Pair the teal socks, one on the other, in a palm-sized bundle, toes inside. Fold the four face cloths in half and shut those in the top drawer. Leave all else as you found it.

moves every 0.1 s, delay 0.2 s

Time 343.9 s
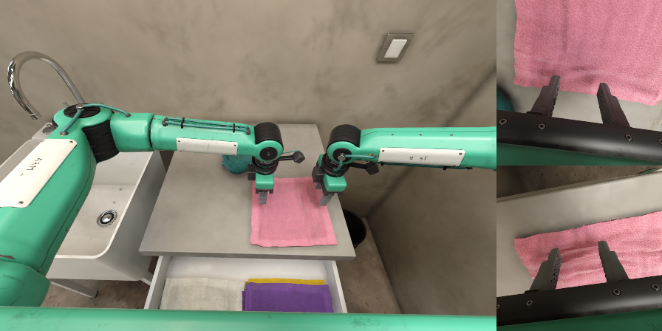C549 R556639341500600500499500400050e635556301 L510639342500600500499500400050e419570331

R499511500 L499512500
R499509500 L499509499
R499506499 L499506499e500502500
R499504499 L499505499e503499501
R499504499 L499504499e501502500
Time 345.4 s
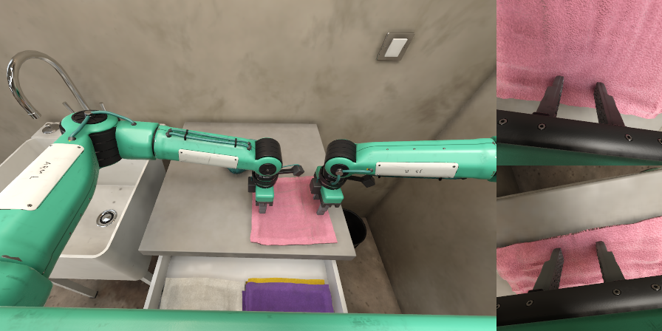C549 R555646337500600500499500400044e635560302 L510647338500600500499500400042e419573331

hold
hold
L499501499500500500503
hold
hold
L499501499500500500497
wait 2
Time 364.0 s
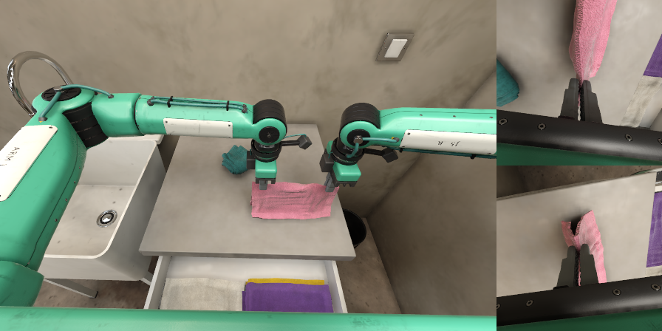C549 R556620336500600500499500400004e638548297 L509620337500600500499500400004e417560332

R455497494 L455498494500501500500
R454497494e466495530 L454498494
R457498493500501500500 L456498493
R458498492 L458498493
R458498493 L458497493
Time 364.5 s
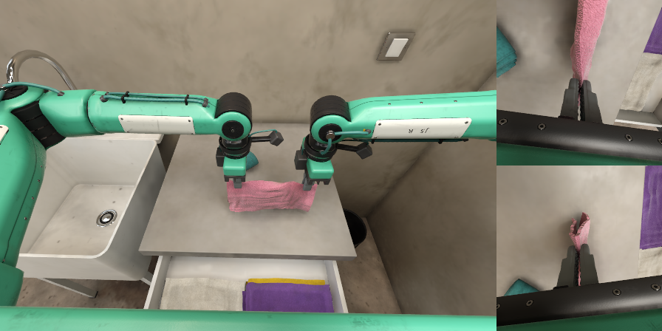C549 R537616333500600500499500400004e627544308 L490616334501600500498500400004e400556326

R457498494 L457498493e461498477
R457498493 L457498494e460497474
R457498493 L457498494e461499472
R457498493 L457498493e464500470
R457497493 L458497494e464499468
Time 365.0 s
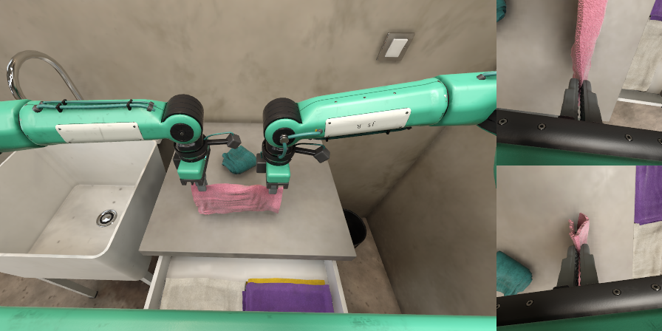C549 R516615330500600500498500400004e606543322 L469615331501600500498500400004e378556314

R458498493 L458498493e467500466
R461498494 L461498494e471500467
R477499495 L477499496
R493498498 L493498498
hold
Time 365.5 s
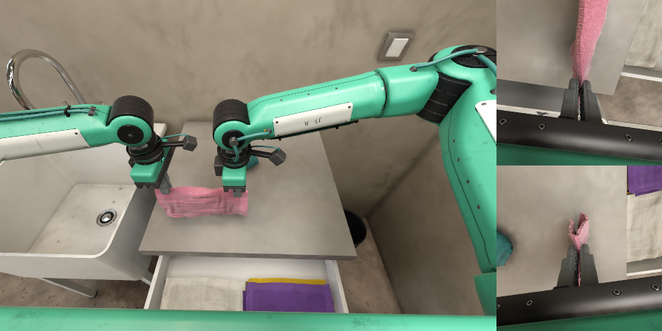C549 R492614327500600500498500400004e584542330 L445614328501600500498500400004e360555296

hold
hold
hold
hold
L502499498
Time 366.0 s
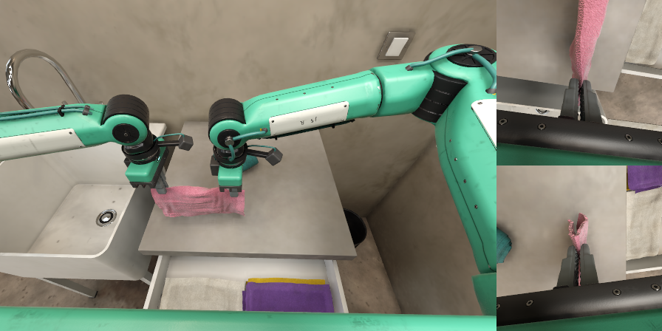C549 R491613327500600500498500400004e582542330 L444614328500600500498500400004e358555294

hold
hold
hold
hold
hold
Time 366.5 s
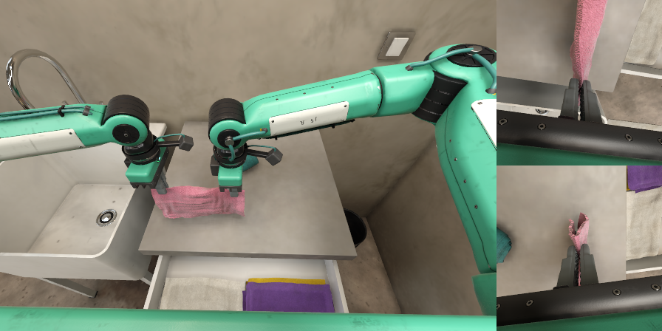C549 R491613327500600500498500400004e582542330 L445614328500600500498500400004e358555294

hold
hold
hold
hold
B492500500
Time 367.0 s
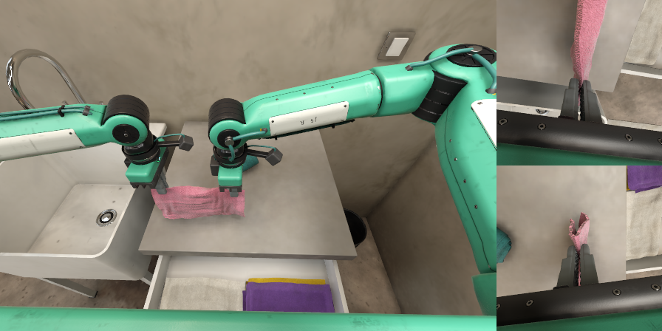C549 R491613327500600500498500400004e582542330 L445614328500600500498500400004e358555294

B478500500
L501498496 B463500500
B452500500
B445500500
B446500500
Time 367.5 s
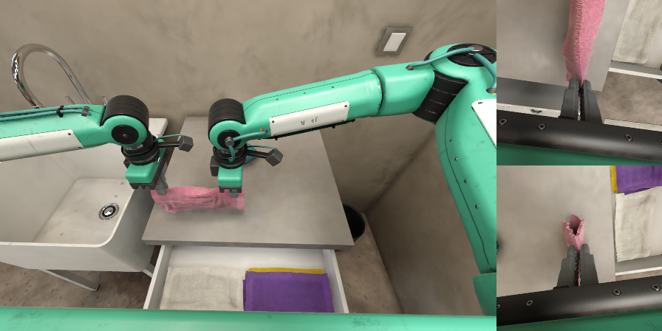C549 R491613326500600500498500400004e582542331 L445614326500600499498499400004e358555295

B454500500
B467500500
B482500500
hold
hold
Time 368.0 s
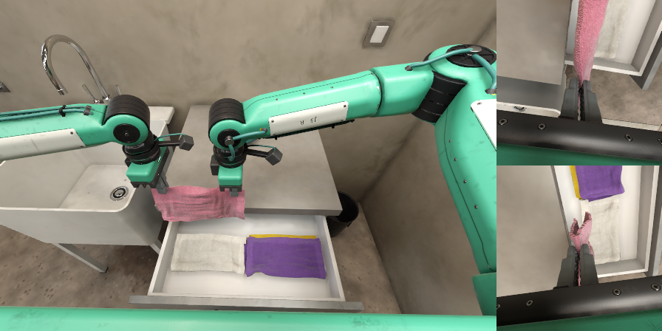C548 R491613328500600500498500400004e582543332 L445613329500600500498500400004e358555297

hold
hold
hold
hold
hold
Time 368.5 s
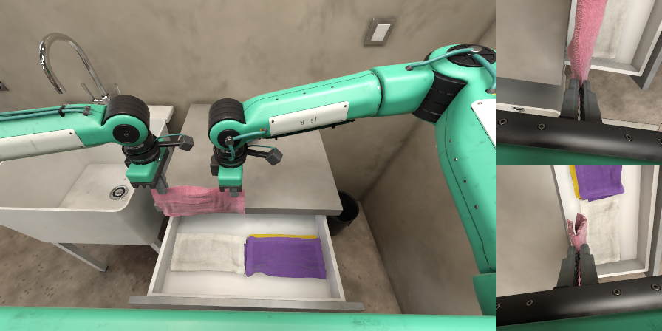C549 R491614327500600500498500400004e582542329 L445614328500600499498499400004e358555294

hold
hold
hold
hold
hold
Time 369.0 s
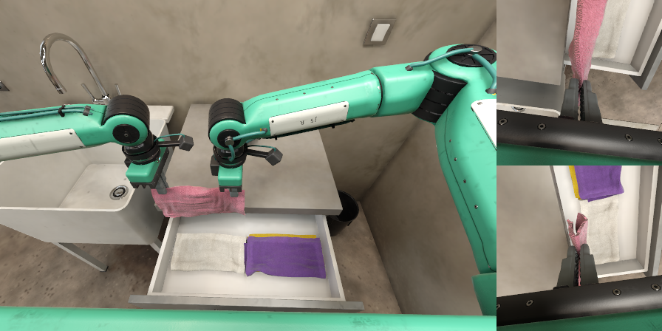C549 R491613327500600500498500400004e582542330 L445614328500600500498500400004e358555294

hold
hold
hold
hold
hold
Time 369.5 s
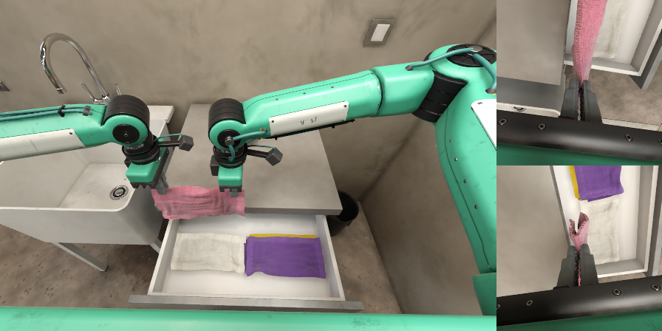C549 R491613327500600500498500400004e582542330 L445614328500600500498500400004e358555294

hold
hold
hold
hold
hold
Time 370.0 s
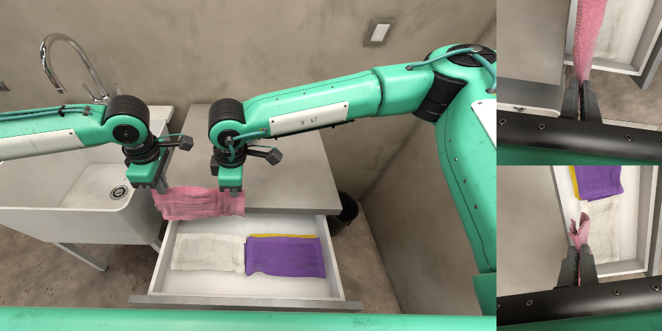C549 R491613327500600500498500400004e582542330 L445614328500600500498500400004e358555294

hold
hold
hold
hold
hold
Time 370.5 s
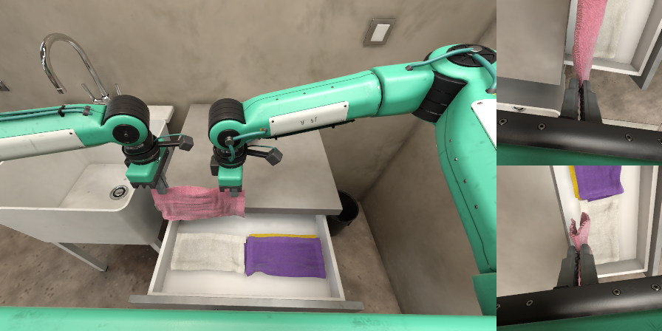C549 R491613327500600500498500400004e582542330 L445614328500600500498500400004e358555294

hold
R502514497503500500500 L502513498503500500500
R502528496505500500500 L502528496505500500500
R502534496506500500500 L502534495506500500500
R502534496507500500500 L503534496507500500500
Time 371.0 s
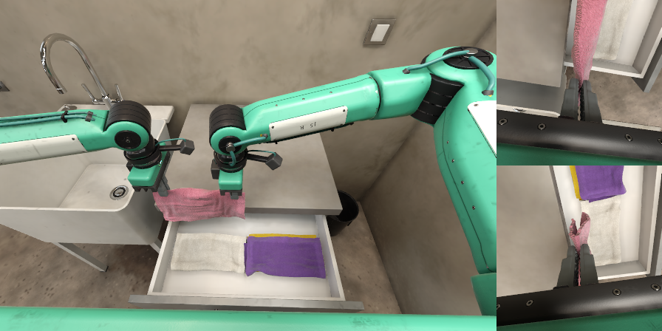C549 R491616327500600502498502400004e582543330 L445616328500600501498501400004e358556295

R503534495507500500500 L503534496507499500500
R503533495506500501500 L503532496507499500500
R502529496505500500500 L502528496506500500500e500513499
R501524497505500500500 L501524496505500500500e499508499
R501521497505500500500 L501522497504500500500e499510499
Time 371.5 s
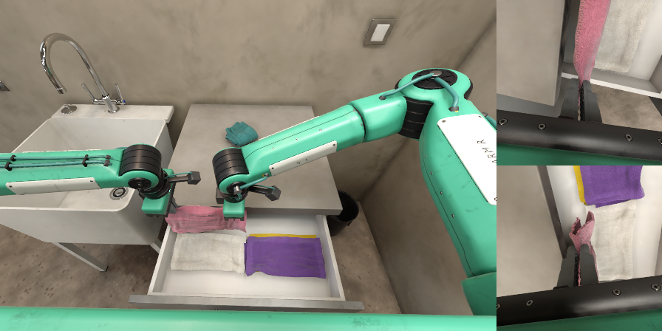C549 R492636325500599514498514401004e579552331 L446636326500599514498514401004e358565294

R501522496504500500500 L501521497504500500500e501513499
R501522497504500500500 L501521497504500500500e501512499
R501520497504500500500 L501521497504500500500
R501516496503499501500 L501517497504500500500
R500512497502500501500 L500512497
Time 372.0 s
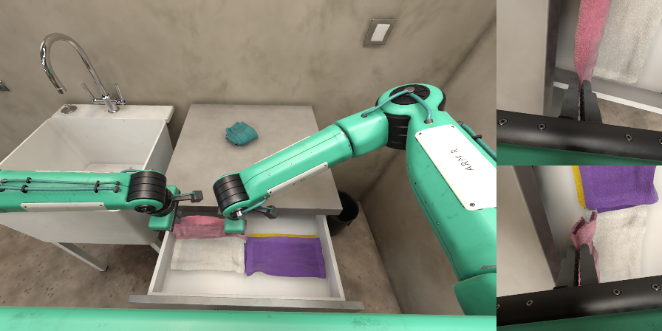C549 R492649324501598521498521402004e575560332 L446649324500598521498521402004e358571293

R501510497502500500500 L500509497502500500500
R501509496e494505500 L501508496
R501507493e494503500 L501507493
R500505490501500500500 L501505490
R501504488 L500504487
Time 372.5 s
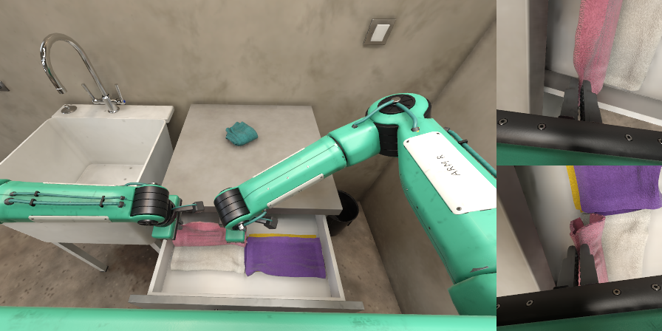C549 R492656322500597524498524403004e573564332 L446656323500597524498524403004e359576292

R501504487 L500504486501500500500
R501507486 L501507486
R500510485501500500500 L501509486501500500500
R500511485502500500500 L500511485501500500500
R501511484 L500511484502500500500
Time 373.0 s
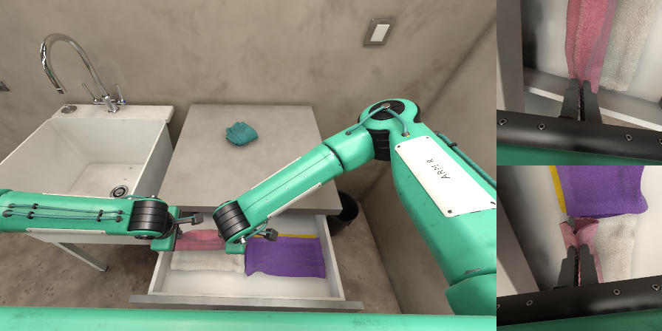C549 R492659316501597524498524403004e570567332 L446659317500597525498525403004e358578291

R501511484 L500512484
R500511485 L501511485
R500512485 L501512486
R501512486 L500512486
R501511487 L500511487e501504500
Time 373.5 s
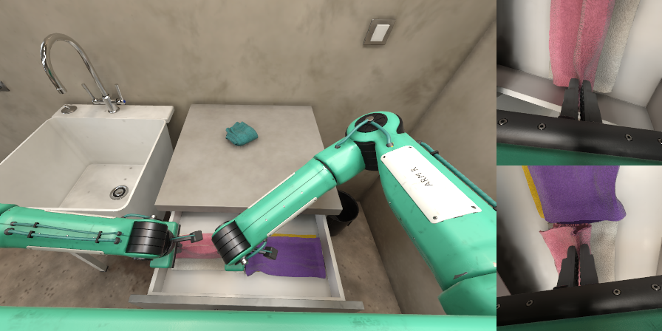C549 R492665309501597526498526403004e567574331 L446665309501596526498526404004e358583288

R500509489 L501509489e502505500
R501509490 L501509490e501506499
R501509491 L500509490
R500505494
R500501497 L501501497
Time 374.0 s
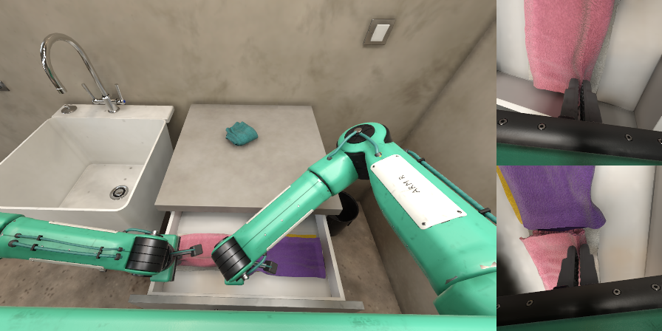C549 R492672302501597526498526403004e564580330 L445672303501597526498526404004e358587287

hold
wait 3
R502500499 L501499500
R502500500 L502499500
hold
hold
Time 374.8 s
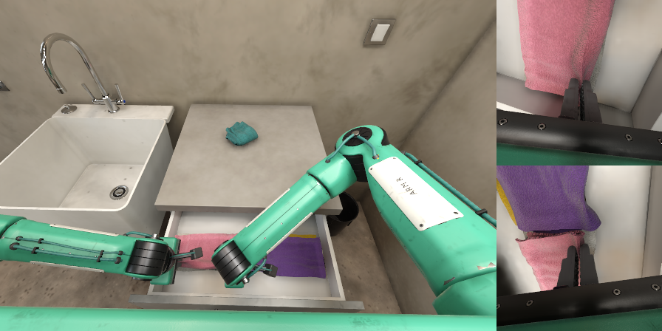C549 R492673301501597526498526403004e563582330 L446673302501597526498526403004e359588287

R501499499
hold
R501499499499500501510 L501499499499500500510
R501499498498500501505 L501498498497500500505
R501499497496500500504 L501498498496500500506
R501499497496500500500 L500499497496500501500
R500499498496500500509e503496501 L500499497496500501513
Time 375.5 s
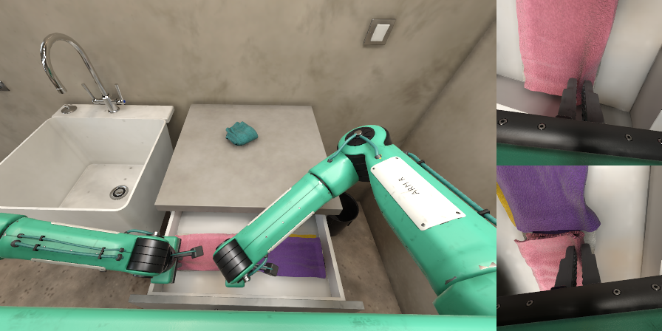C549 R492673301500597523498523403008e564582330 L446673301501597523498523403008e359588287

R501499497495500500500e503495501 L501498497495500500500
R501499496495500500500 L501498496495500500500
R500499493494500500500 L501499493494500500500
R500499491493500500500 L501499491493500500500
R501499490493500501500 L500499491493500500500
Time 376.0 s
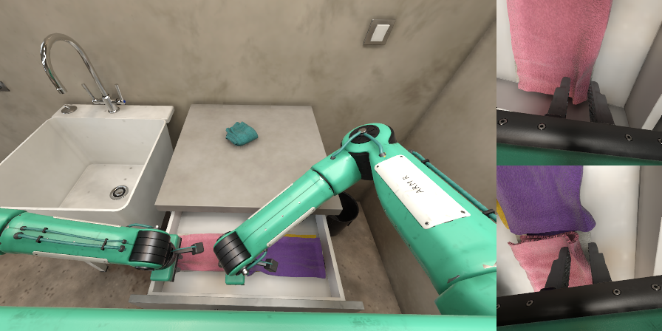C549 R492673299500599514498514401025e566581330 L446673300500599514498514401024e359586288

R501499490493500501500 L500499490493500501500
R501499490493500500500 L501499490493500501500
R501494492495500500503 L501494492495500500503
R501486495 L500486495
R501480497 L500480496499500500503
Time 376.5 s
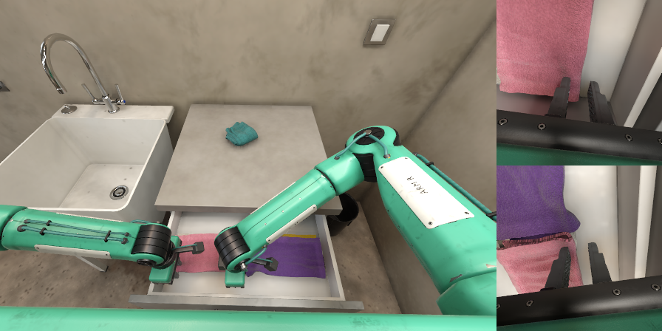C549 R492673294500600501498501400025e569582330 L446673295500600501498501400025e359585289

R500479496500500500503 L501479496
R501478503501499501505 L501476501
R503475513501498503500 L499470511
R505472520502498505500 L498467517500500500505
R505472521502497505500 L499466519e497477503
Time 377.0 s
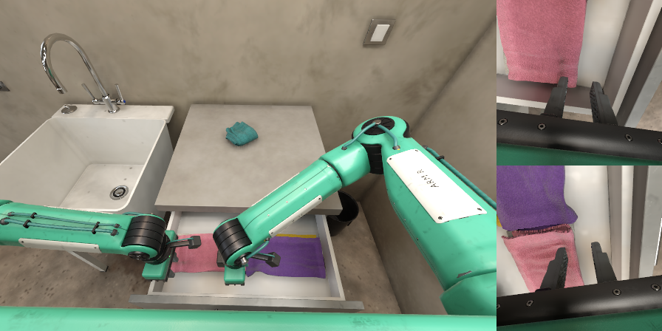C549 R492663294499600501499501400033e570576331 L446663294500600500498500400030e358581289

R504472522502497505505e522474500 L499466519
R503472522503497505500 L498466519
R504472521503497505503 L497467518500500501505
R504472521502497506500 L498466519
R508477519503496507500 L497470518500500500504
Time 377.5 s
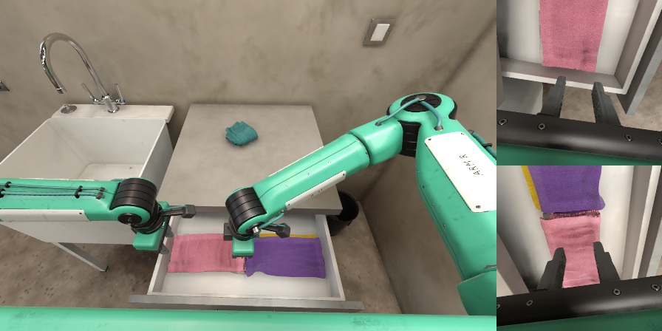C549 R494647307489599505504505400041e582563331 L444643306500600500498500400040e355569289

R514486515506494510500 L494477515
R518492511508492512500 L492482513500500500504
R519494510509492513500 L491483513
R519494510509492513500 L491483513501500500504
R519494509508491513500e545503474 L491483513
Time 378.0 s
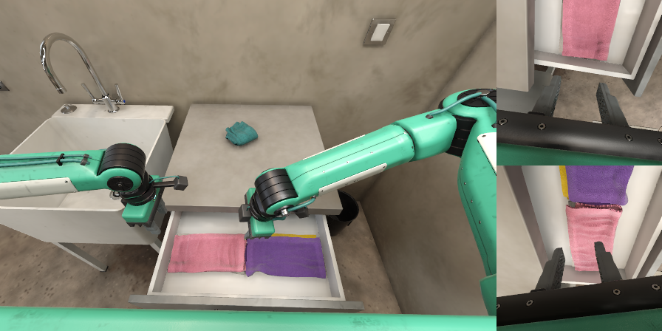C549 R499638315473596511512515402041e600558326 L441630314500600500498500400048e353562287

R519494509508491513500e543501472 L491484513500500501504
R519494510509492513500 L491484513e499491499
R519494510509492512500 L491483513500500500504
R518493510508492512500 L490482514
R518495505509492512500 L492488509
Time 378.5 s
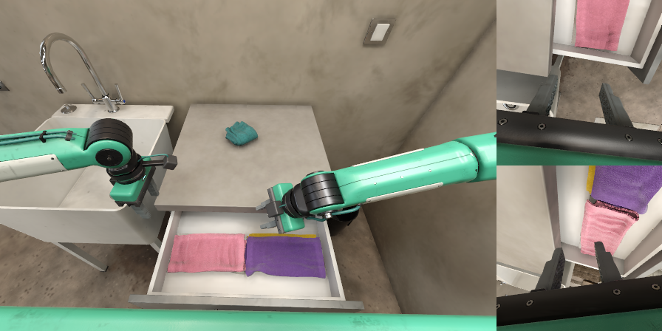C549 R509635321449584520521535409041e625560312 L435622322500600500498500400056e351558284

R520497496512494512500 L496494504
R521498489513495511500 L500498500
R521498486513495510500
R520499487513495510500
R519500487513495510500e524517453
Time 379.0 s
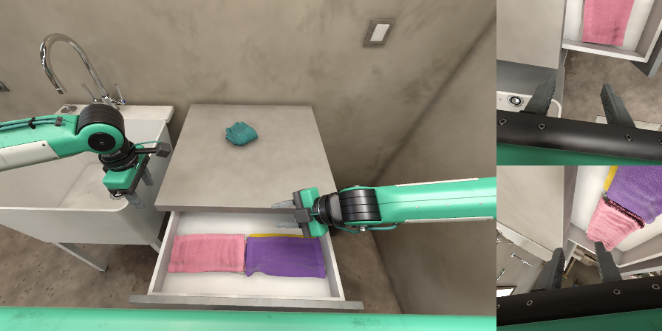C549 R521633322429564528523559423041e643565291 L432617326500600500498500400060e350556283

R520500488513494510500e520515453
R521499488513495510500
R521499488513495511500
R520500487513495511500
R520500488513495510500e508496476
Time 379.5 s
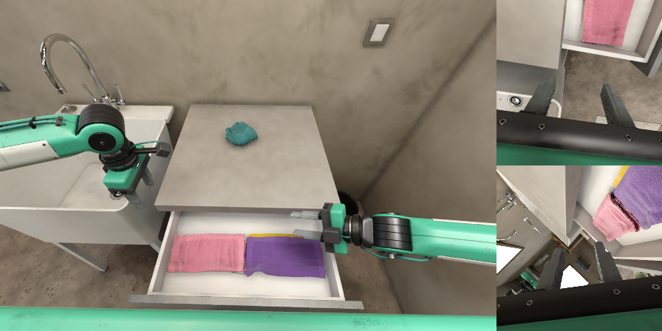C549 R532633315416542533517580442041e656573266 L432617326500600500498500400060e350556283

R520499487513495510500
R515498491510496508500
R507500494
R501499498501499501500
hold
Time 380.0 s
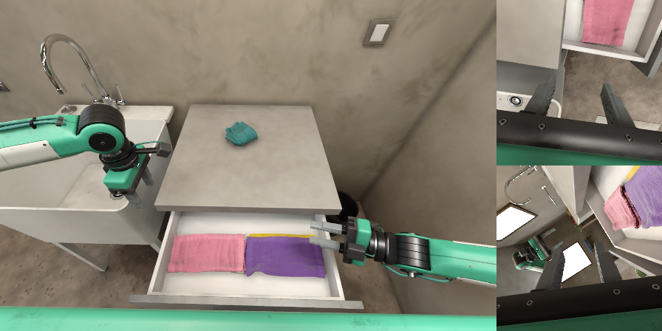C549 R542634310408521532507592461041e659572253 L432617326500600500498500400060e350556283

hold
R499500499
hold
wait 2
R501499483504500500500
R503499466508500500500
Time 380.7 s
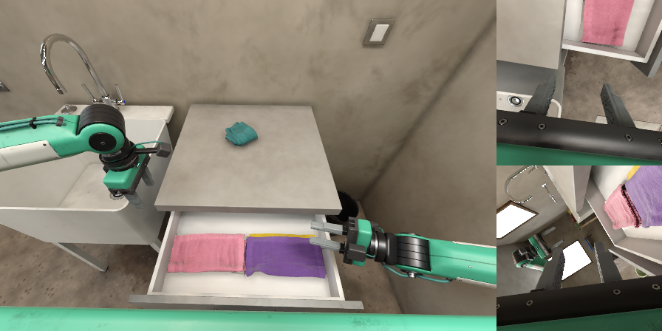C549 R542634310407521532507592461041e659572253 L432617326500600500498500400060e350556283

R504498459510500500500 L499499498
R504498460510500500500
R504499461510500500500
R503500461510499500500
R503500460510499500500
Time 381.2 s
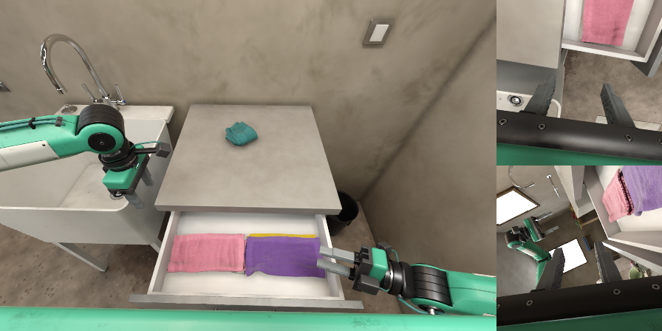C549 R544634292408516534508597476041e661569244 L432617326500600500498500400060e350556283

R503499460510500500500
R503499460510500500500
R502501461509499500500
R494512464505499500500
R486523467
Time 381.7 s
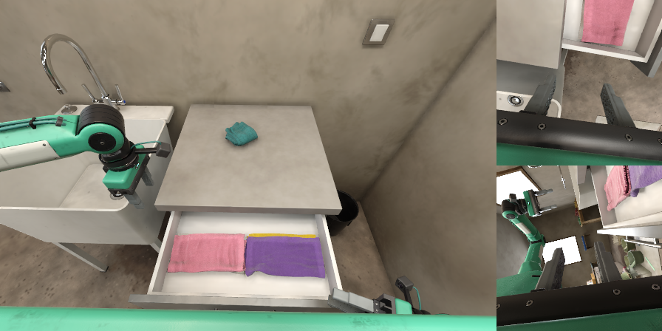C549 R545634273407510536508599492041e662566236 L432617326500600500498500400060e350556283

R482529468e493539520
R481529470500501500500e490543517
R480528482500507500500
R478526493500513500500 L500499498
R478525500500515499500
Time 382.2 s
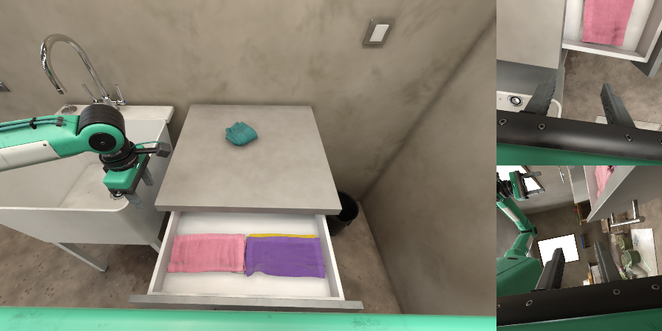C549 R538647254408508538508600497041e659581242 L432617326500600500498500400060e350556283

R478525501499516499500
R478525500499516499500
R478525500499516499500
R478525500499517499500e467548487
R478525500500517499500
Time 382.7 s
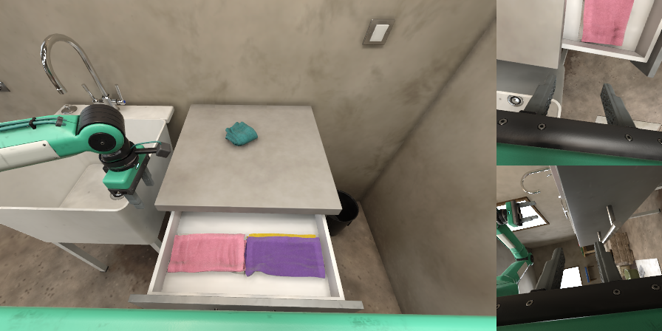C549 R526661254422509562507600494041e648609240 L432617326500600500498500400060e350556283

R478525500500516499500
R479523500499515500500
R487514499499509500500
R496505499
hold
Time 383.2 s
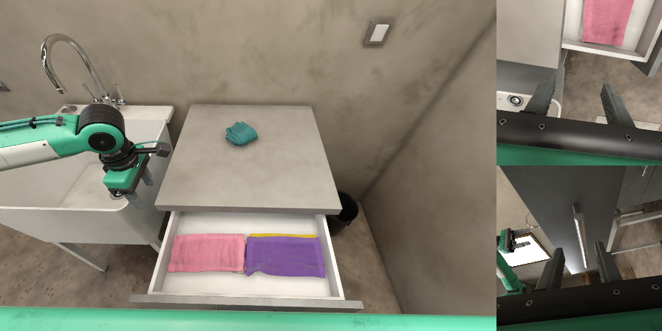C549 R514674254444510582505600492041e629632231 L432617326500600500498500400060e350556283

R501499500500500500500
R500499501
R494501509
R487502518
R484502523
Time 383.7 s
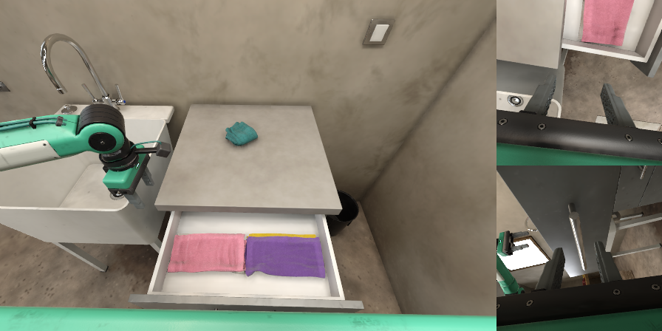C549 R514675255444510583506599492041e627634230 L432617326500600500498500400060e350556283

R486502522
R491501513
hold
hold
R501499499500500500486
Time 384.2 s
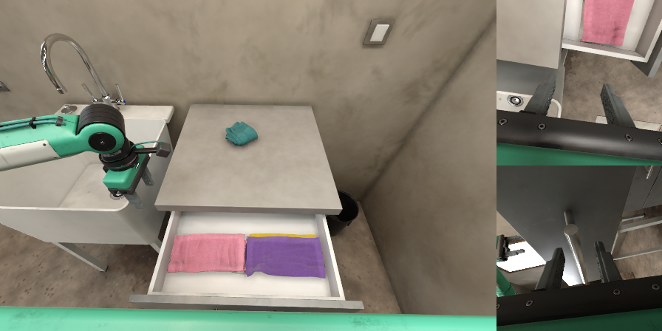C549 R507676265445510583506599492041e623637233 L432617326500600500498500400060e350556283

hold
hold
hold
R500500499500500500487
Re499500504
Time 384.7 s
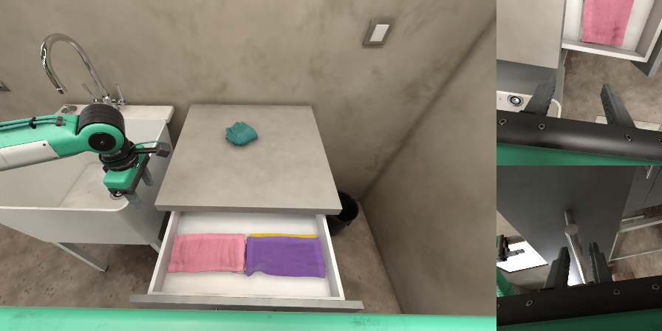C549 R507676265445510583506599491027e623637233 L432617326500600500498500400060e350556283

R501500499500500500486
hold
hold
hold
hold
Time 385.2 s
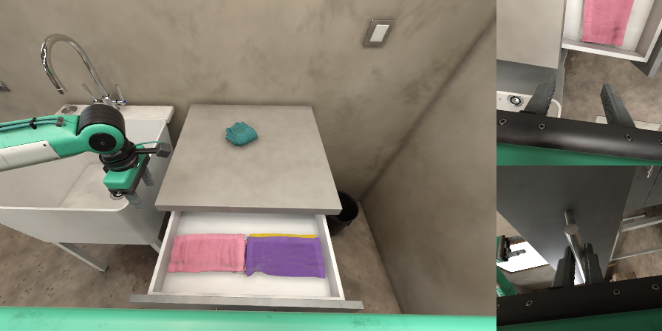C549 R507676265445510583504600491013e622638234 L432617326500600500498500400060e350556283

hold
R501500505
R501500511
R501500521
R501500527
R501500530
R501500530
